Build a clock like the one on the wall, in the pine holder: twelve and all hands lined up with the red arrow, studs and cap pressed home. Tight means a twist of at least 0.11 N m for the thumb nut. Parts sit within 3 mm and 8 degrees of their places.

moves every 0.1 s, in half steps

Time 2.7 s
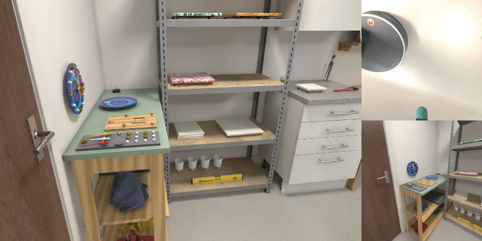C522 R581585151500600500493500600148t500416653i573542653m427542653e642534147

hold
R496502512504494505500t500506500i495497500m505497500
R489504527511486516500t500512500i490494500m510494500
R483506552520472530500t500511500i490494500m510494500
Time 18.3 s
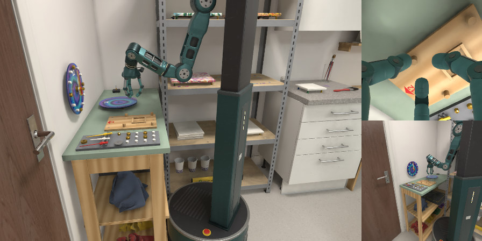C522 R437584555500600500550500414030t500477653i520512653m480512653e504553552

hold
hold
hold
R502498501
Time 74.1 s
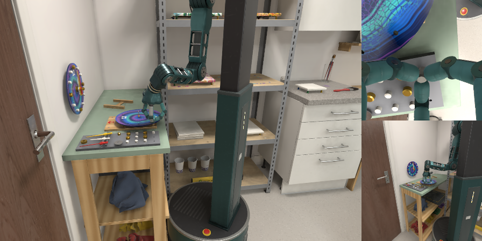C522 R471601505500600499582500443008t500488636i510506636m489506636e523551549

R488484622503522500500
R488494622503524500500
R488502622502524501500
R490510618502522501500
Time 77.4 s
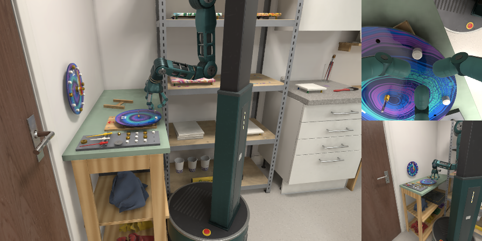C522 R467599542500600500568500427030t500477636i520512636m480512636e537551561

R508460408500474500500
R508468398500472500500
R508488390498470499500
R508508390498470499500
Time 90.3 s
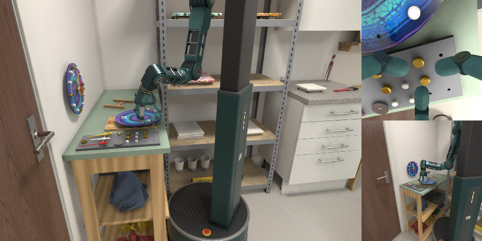C522 R463601496500600500579500439034t500475636i522513637m478513637e515549537

R500542427500470500500
R500540457499482502500
R499532484
R500520500497498500500
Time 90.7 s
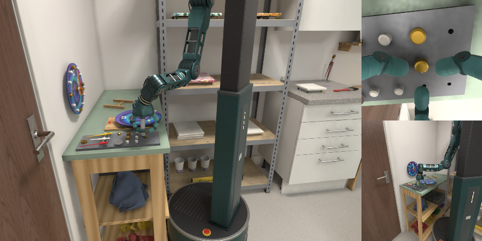C522 R463610482500600501589501455034t500475636i522513637m478513637e513547531

hold
hold
hold
R500510500t500503500i497498500m503498500
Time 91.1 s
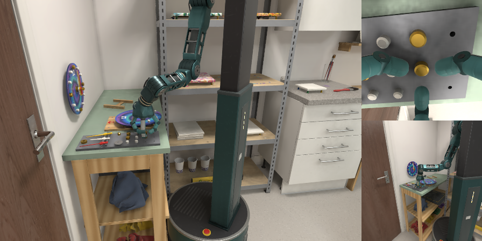C522 R463611483500600500589500455034t500475636i522513637m478513637e513547531

R500518500501502498500t500506500i495497500m505497500
R500516500
R500510500t500504500i495497500m505497500
R500506500t500503500i495497500m505497500
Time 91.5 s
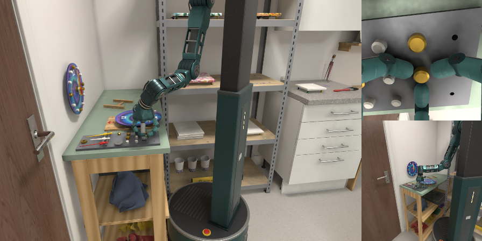C522 R463614483501600500589500455023t500480636i517510637m483510637e512546530

Rt500503500i495497500m505497500
Rt500503500i495497500m505497500
R500498500t500504500i495497500m505497500
R500484500t500499500i499499499m501499499
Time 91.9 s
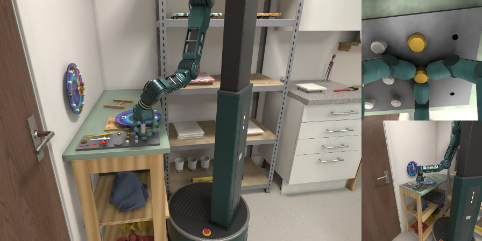C522 R463614483500600500589500455015t500483637i513508638m487508638e512546530

R499470504t500502498i495497496m505497496
R505456526500506500500t500505495i491495492m509495492
R510450556500512500500t500508495i489494492m510494492
R514456581500518500500t500507496
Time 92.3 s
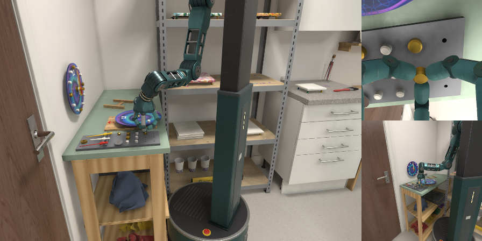C522 R464605488500600500587500451013t500484635i512507636m488507636e515548536

R516464598500522500500
R519474607500522500500
R519482607502524501500
R519492607503524500500
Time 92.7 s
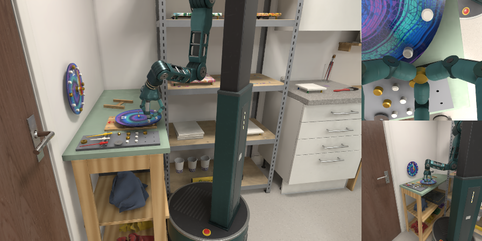C522 R468599511500600499577500436013t500484635i512507636m488507636e523552551

R519502607501524498500
R516510601500522500500
R515516589502520501500
R509522557503514500500
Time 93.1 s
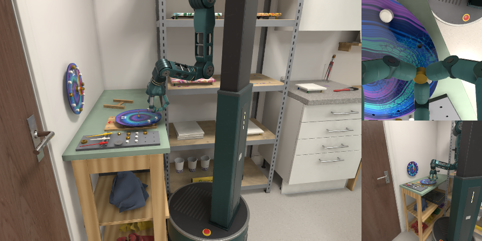C522 R472601533500600499565499424013t500484635i512507636m488507636e534552561

R505524524
R501516506
R500504500502500501500
hold
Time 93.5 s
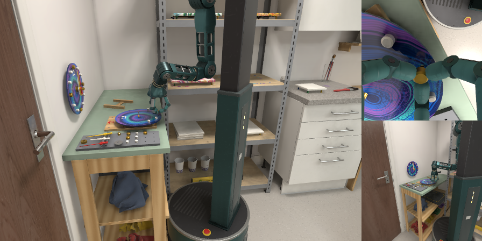C522 R472604536500600500563500423013t500484635i512507636m488507636e536551562

R500500500
R500502500
R501508498
R501514496
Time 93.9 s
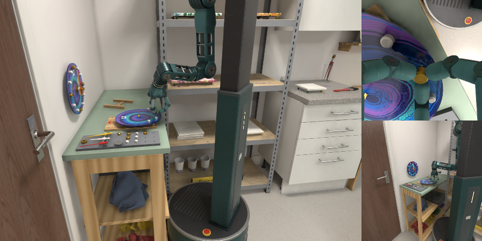C522 R472605536500600500563500423013t500484635i512507636m488507636e536551562

R500516497
R500514500
R500508500
hold
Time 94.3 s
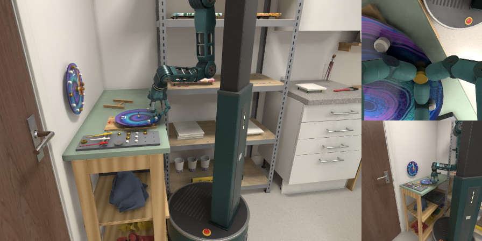C522 R472608536500600500563500423013t500484635i512507636m488507636e536551563

R500500500
hold
Rt500504498i493495495m507495495
Rt500501499i497498498m503498498
R500502500t500499500i501500500m499500500
Rt500499500m499501500
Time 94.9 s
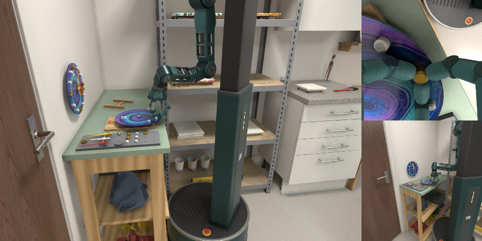C522 R472608536500600500563500423014t500483636i513507636m487507636e536551563

Rt500498500i502501500m498501500
Rt500498500i502501500m498501500
R500500500t500494500i506504500m494504500
R500492500t500492500i508505500m492505500
R500484500t500494500
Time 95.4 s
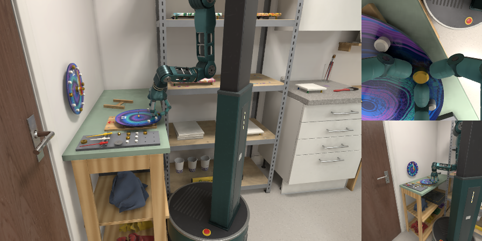C522 R472607536500600500563500423027t500477636i518511636m482511636e536551563

R500474497
R497464488500498500500t500500501
R489454459500488500500t500500501
R480450427500478500500
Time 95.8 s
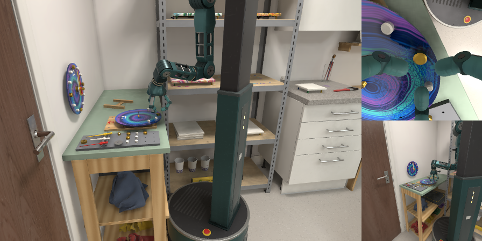C522 R471600532499600500566501425035t500474636i522513636m478513636e533552561

R476462403498474499500
R471480393498472499500
R471510393500470500500
R475538398500470500500
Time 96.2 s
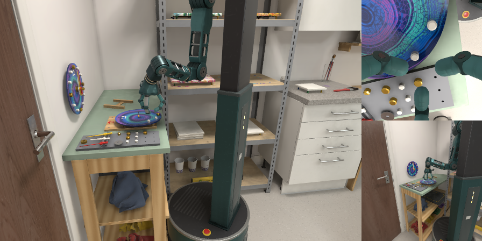C522 R465596509500600500581501441035t500474637i522513636m478513636e521551548

R479556409498474499500
R481562425497480500500
R488556453499488502500
R495542481499494502500
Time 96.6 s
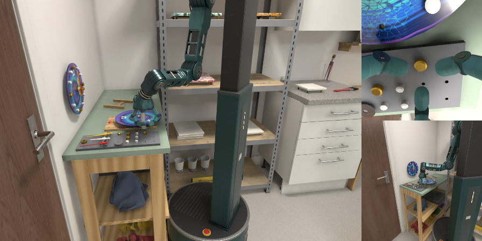C522 R462608493500600501589500454035t500474637i522513636m478513636e515549539

R500524497497498500500
hold
hold
R500500500
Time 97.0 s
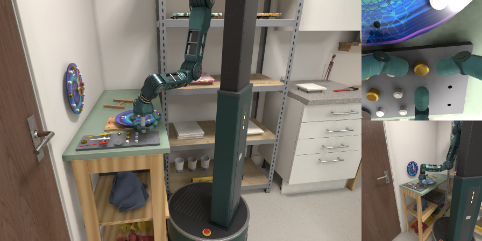C522 R462611493500600500589500455035t500474637i522513636m478513636e515549539

R500502500t500503500i498499500m502499500
R500510500t500505500i496498500m504498500
R500518500t500505500
R500518500t500504500i496498500m504498500
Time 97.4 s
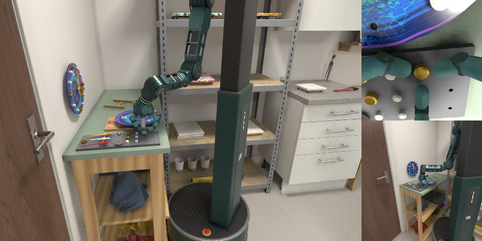C522 R461613493500600500589500455028t500478637i520511636m480511636e515549538

R500512500t500503500i496498500m504498500
Rt500503500i496498500m504498500
Rt500503500i496498500m504498500
Rt500504500i496497500m504498500
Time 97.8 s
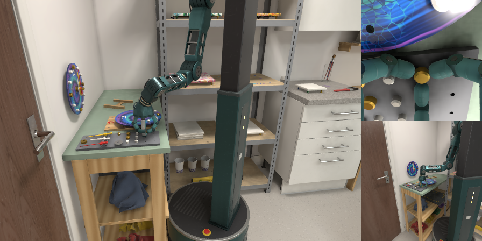C522 R461614492500600500589500455020t500482637i516509636m484509636e515549538

Rt500504500i496497500m504498500
Rt500504500i496497500m504498500
R500498500t500501498i497498497m503498497
R500486500t500504496i493496494m507496494
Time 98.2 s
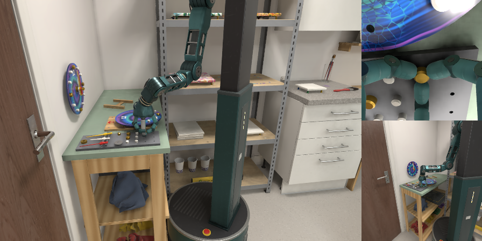C522 R461614492500600500589500455015t500484637i513508637m487508637e515549538

R498466503500502500500t500507494i490494491m510494491
R487442517500516500500m509495493
R475430536501530498500t500506496i491495494m509495494
R459450557500548500500
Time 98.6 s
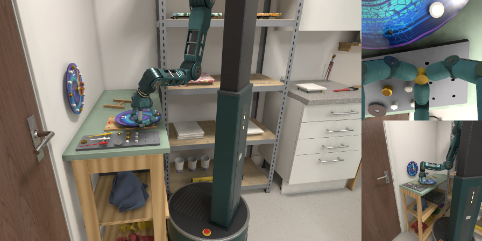C522 R459603496500600500583500445013t500485635i513507636m487507635e514549539

R453482568500556500500
R466510547500540500500
R484524521503518500500
R496518505503506500500
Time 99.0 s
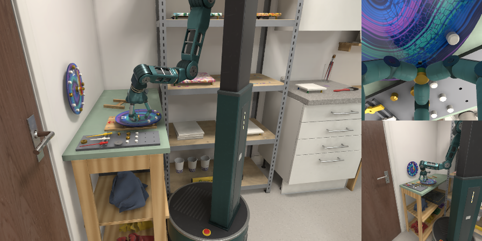C522 R452603507500600500564500423013t500485635i513507636m487507635e510548539

R500506500
hold
hold
R500508500
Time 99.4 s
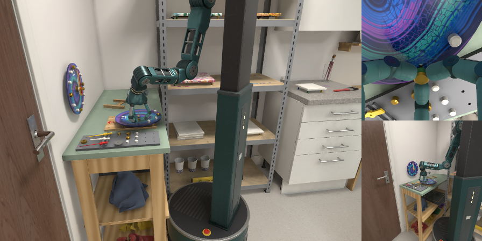C522 R452604507500600500563500423013t500485635i513507636m487507635e510548539

R498516499
R500518500
R500514500
hold
